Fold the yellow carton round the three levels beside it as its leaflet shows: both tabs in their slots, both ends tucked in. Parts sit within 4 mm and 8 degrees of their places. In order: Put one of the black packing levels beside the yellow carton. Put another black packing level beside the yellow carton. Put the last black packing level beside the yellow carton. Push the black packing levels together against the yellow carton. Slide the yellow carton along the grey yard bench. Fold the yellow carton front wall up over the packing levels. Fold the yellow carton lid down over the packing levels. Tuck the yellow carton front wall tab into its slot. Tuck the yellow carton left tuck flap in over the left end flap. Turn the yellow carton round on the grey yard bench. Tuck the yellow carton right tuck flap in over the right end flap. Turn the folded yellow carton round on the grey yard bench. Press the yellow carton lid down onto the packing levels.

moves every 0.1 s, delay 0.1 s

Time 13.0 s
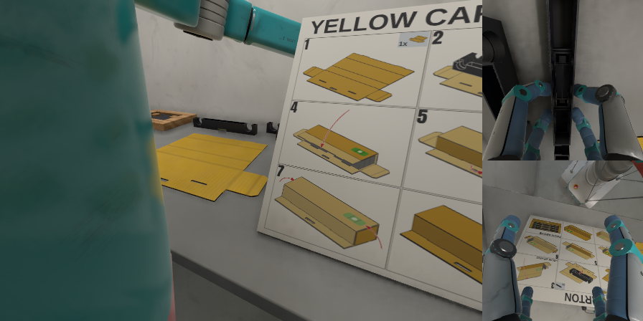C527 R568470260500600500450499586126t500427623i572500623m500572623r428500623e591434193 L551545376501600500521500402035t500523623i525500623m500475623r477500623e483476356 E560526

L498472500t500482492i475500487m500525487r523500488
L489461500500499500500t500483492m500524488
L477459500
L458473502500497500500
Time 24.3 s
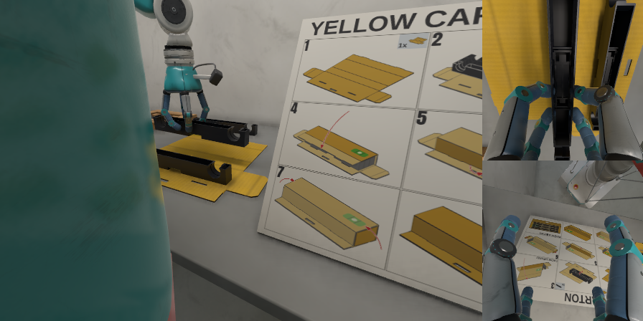C527 R568470260500600500450500586126t500427623i572500623m500572623r428500623e591434194 L468532358500600501534501406031t500522623i522500623m500477623r478500622e410442332 E560526

hold
Lm501524488
Lm501524488
Lm501524488
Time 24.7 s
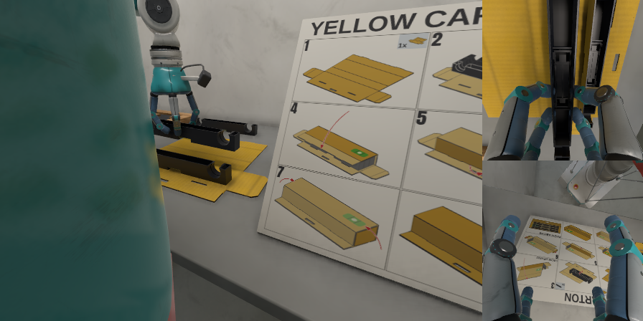C527 R568470260500600500450499586126t500427623i572500623m500572623r428500623e591434194 L464532354500600500534500406031t500522623i522500623m500477623r478500622e408440328 E560526

Lm501524488
L500502500m501524488
L502511500m501524488
L504520500m502524488
L503524500m502524488
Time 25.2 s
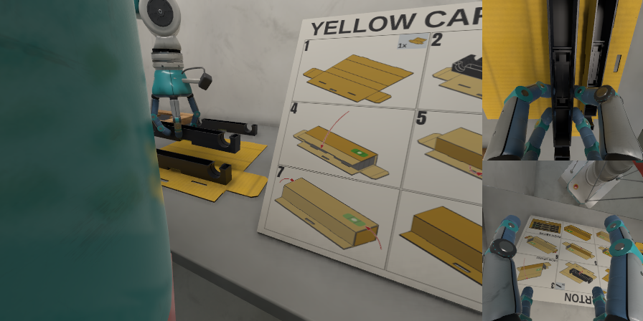C527 R568470260500600500450499586126t500427623i572500623m500572623r428500623e591434194 L465534355500600500534500406031t500522623i522500623m500477623r478500622e409441330 E560526

L500522500m502524488
L499516500i475501487m502524488
L499510499i475501487m502524488r522501488
L500504500i475501487m502524488r522501488
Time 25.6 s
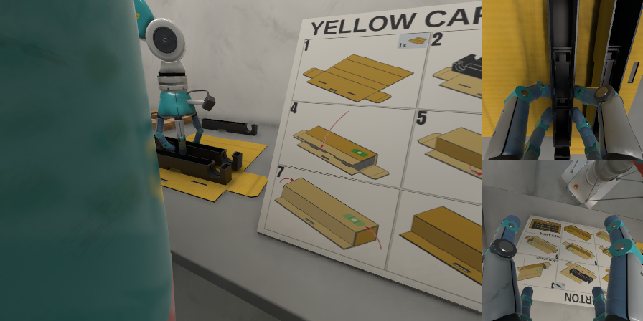C527 R568470260500600500450499586126t500427623i572500623m500572623r428500623e591434193 L466544355500600500534500406031t500522623i522500623m500477623r478500622e413444336 E560526

Li475501487m502524488r522501488
Li475501487m502524488r522501488
Li475501487m502524488r522501488
Lt500489496i484500494m501515494r514500494
Lt500498499i497500499m500503499r503500499
Lt500501500i501500500m500499500r499500500
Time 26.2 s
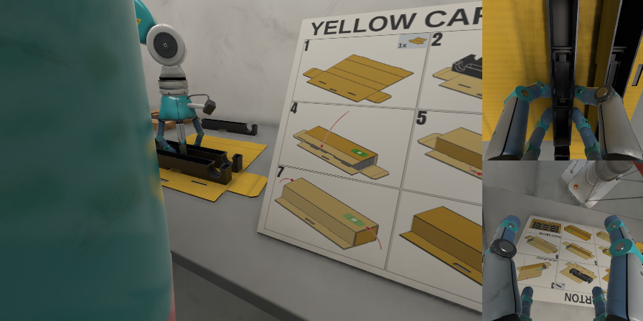C527 R568470260500600500450499586126t500427623i572500623m500572623r428500623e591434194 L466545355500600500534500406033t500523623i523500623m500476623r477500623e414445336 E560526

Lt500502500i502500500m500498500r498500500
Lt500503500i503500500m500497500r497500500
Lt500506500i506500500m500494500r494500500
Lt500516499i516500499m500484499r484500499
Lt500521500i521500500m500480500r479500500
Lt500515500i516500500m500485500r484500500
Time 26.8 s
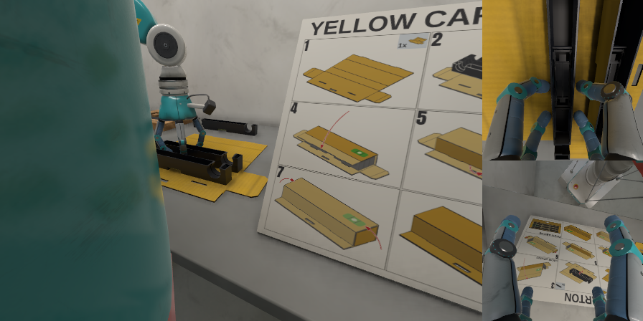C527 R568470260500600500450499586126t500427623i572500623m500572623r428500623e591434194 L466545355500600500534500406057t500535623i534500623m500465623r466500623e414445336 E560526

Li508500500
hold
hold
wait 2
L499494499
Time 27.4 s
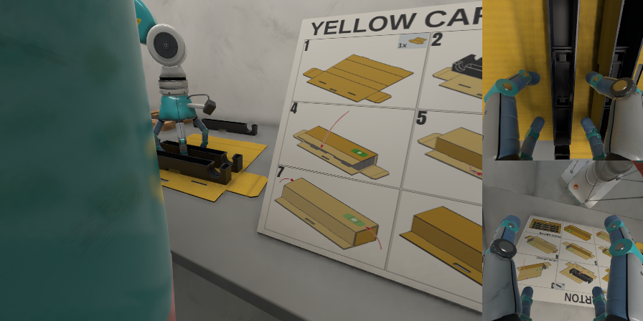C527 R568470260500600500450499586126t500427623i572500623m500572623r428500623e591434194 L466545355500600500534500406079t500546623i546500623m500454623r454500623e414445336 E560526

L500481499
L501467503
L503457511
L507459524e494501495
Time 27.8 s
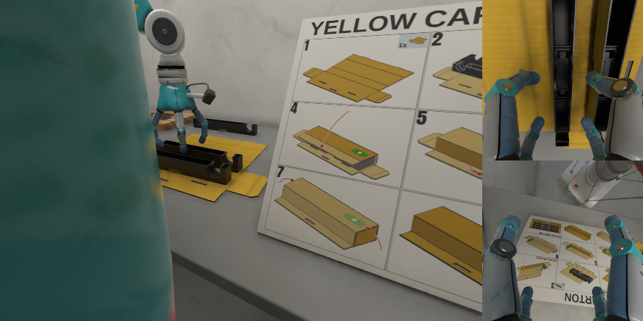C527 R568470260500600500450499586126t500427623i572500623m500572623r428500623e591434194 L466538355500600500534500406079t500546623i546500623m500454623r454500623e411442333 E560526

L514476542
L519491556
L520497561
L520497561
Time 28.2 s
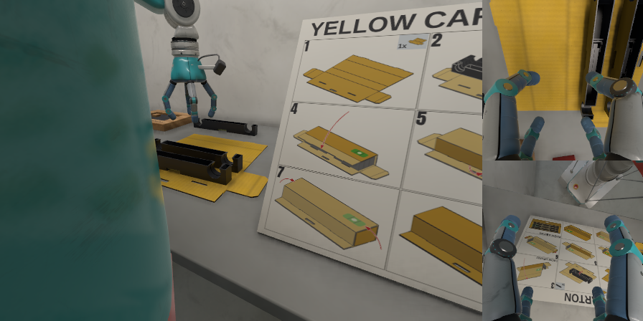C527 R568470260500600500450499586126t500427623i572500623m500572623r428500623e591434193 L471527372500600500534500406079t500546623i546500623m500454623r454500623e414445337 E560526

L520498560
L520498560
L518498557
L516498550
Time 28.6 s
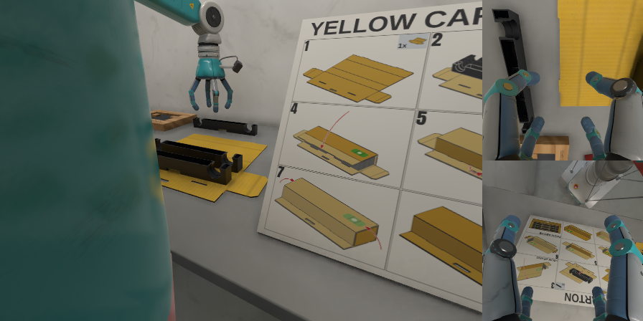C527 R568470260500600500450499586126t500427623i572500623m500572623r428500623e591434193 L480526398500600499534499406079t500546623i546500623m500454623r454500623e429455350 E560526

L511498538
L507498525
L503498512
hold
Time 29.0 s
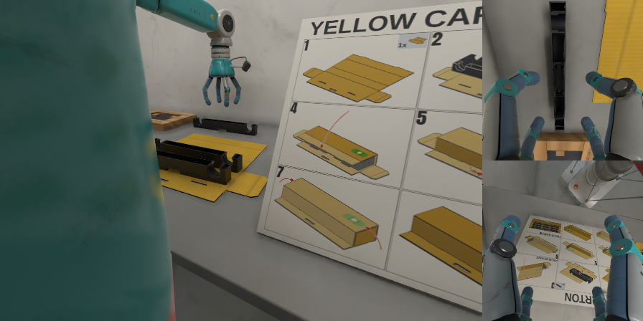C527 R568470260500600500450499586126t500427623i572500623m500572623r428500623e591434193 L486526415500600499534499406079t500546623i546500623m500454623r454500623e443463357 E560526

hold
hold
hold
L499512499t500495500i495500500m500505500r505500500
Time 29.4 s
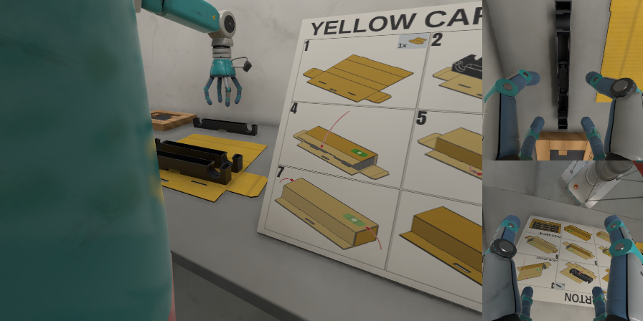C527 R568470260500600500450499586126t500427623i572500623m500572623r428500623e591434193 L486526416500600500534500406079t500546623i546500623m500454623r454500623e444464357 E560526

L499525499
L499534498t500495500i495500500m500505500r505500500
L499535499t500495500i495500500m500505500r505500500
L499530499t500495500i495500500m500505500r505500500
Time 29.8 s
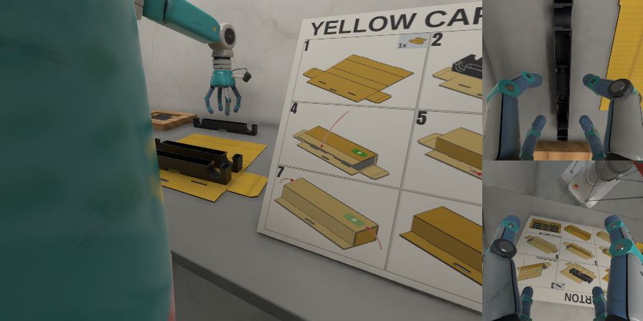C527 R568470260500600500450499586126t500427623i572500623m500572623r428500623e591434193 L486535416500600500534500406070t500542623i542500623m500458623r458500623e445467358 E560526

L499523499t500495500i495500500m500505500r505500500e506507502
L500512499t500495500i494500500m500505500r505500500
L500502500t500495500i494500500m500505500r505500500
Lt500495500i494500500m500505500r505500500
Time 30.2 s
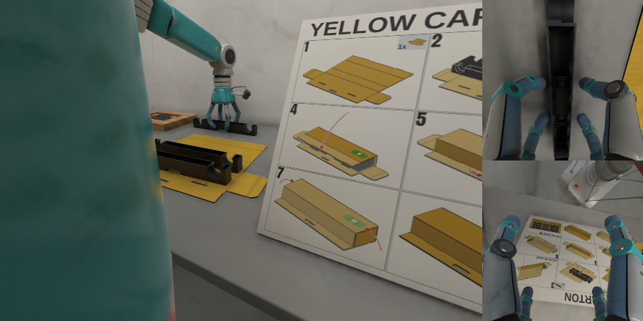C527 R568470260500600500450499586126t500427623i572500623m500572623r428500623e591434193 L486546416500600500534500406058t500536623i536500624m500464623r463500623e447471358 E560526

Lt500495500i494500500m500505500r505500500
Lt500495500i494500500m500505500r505500500
Lt500495500i494500500m500505500r505500500
Lt500495500i494500500m500505500r505500500
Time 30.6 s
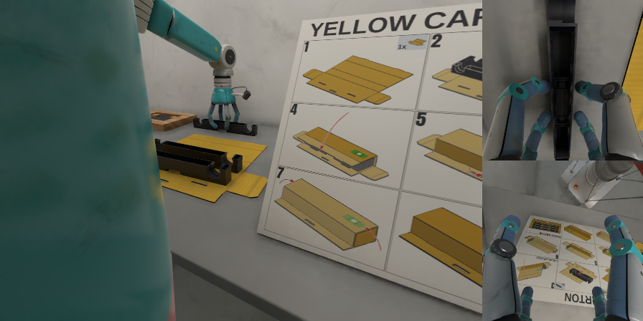C527 R568470260500600500450499586126t500427623i572500623m500572623r428500623e591434193 L486546416500600500534500406046t500529623i529500624m500469623r469500623e447471358 E560526

Lt500495500i494500500m500505500r505500500
Lt500495500i494500500m500505500r505500500
Lt500500499i499500499m500505500r505500500
Lt500498500i497500499m500501500r501500500
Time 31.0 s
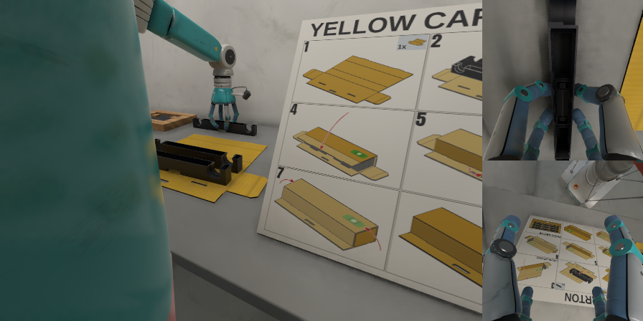C527 R568470260500600500450499586126t500427623i572500623m500572623r428500623e591434193 L486546416500600500534500406036t500525624i524500624m500474623r474500623e447471358 E560526

L499497500t500491497i487500495m500510496r509500496
L500485499t500484494i478500490m500518491r518500492
L500471497t500481491i473500486m500525487r524500488
L497461487m500523488
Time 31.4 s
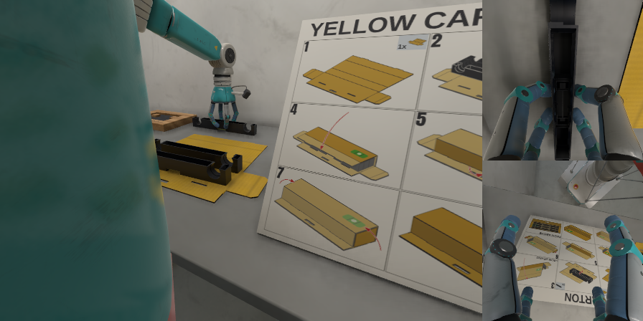C527 R568470260500600500450500586126t500427623i572500623m500572623r428500623e591434193 L486544416500600500534500406032t500523623i523500623m500477623r477500622e446470358 E560526

L495460475m500522489r522500489
L492476458
L490493444
L488501437
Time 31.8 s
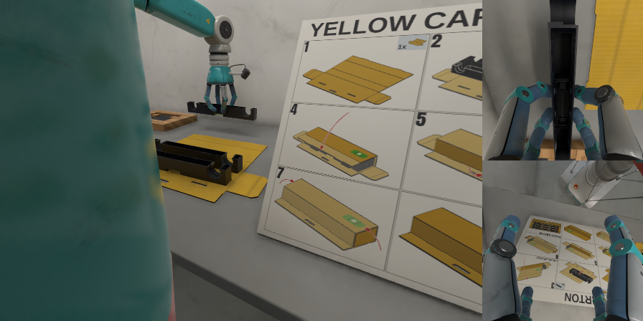C527 R568470260500600500450500586126t500427623i572500623m500572623r428500623e591434193 L484530405500600501534501406031t500522623i522500623m500478622r478500622e435460354 E560526

L488502435
L488502437499499500500
L489502442
L491502453
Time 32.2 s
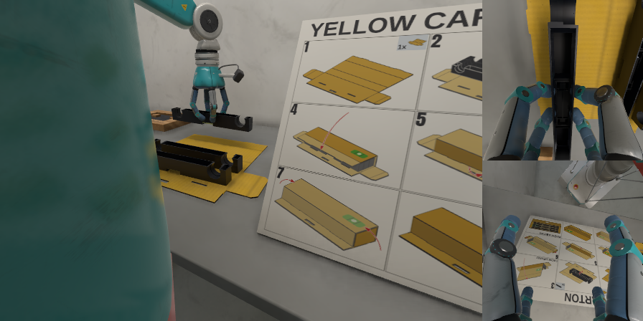C527 R568470260500600500450500586126t500427623i572500623m500572623r428500623e591434194 L479531378500600501535501406031t500522623i522500623m500478622r478500622e421450344 E560526

L494501467
L497500482e494500495
hold
hold
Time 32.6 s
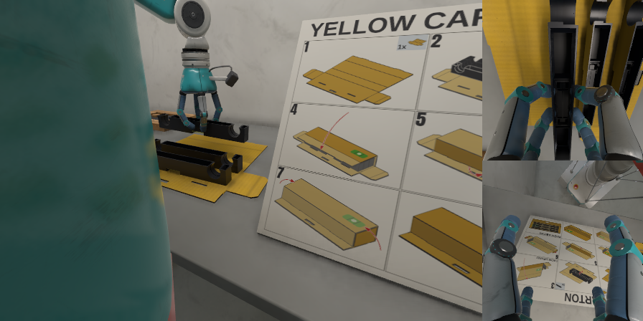C527 R568470260500600500450500586126t500427623i572500623m500572623r428500623e591434194 L477532363500600501535501406031t500522623i522500623m500478622r478500622e416446339 E560526

hold
L504507499
L508517499500501500500
L506524500
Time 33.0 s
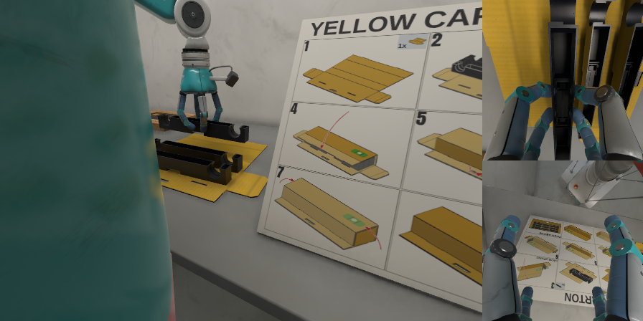C527 R568470260500600500450499586126t500427623i572500623m500572623r428500623e591434194 L477533363500600500535500406031t500522623i522500623m500478622r478500622e417447340 E560526

L502524500
L499519499
L499513499
L500506500
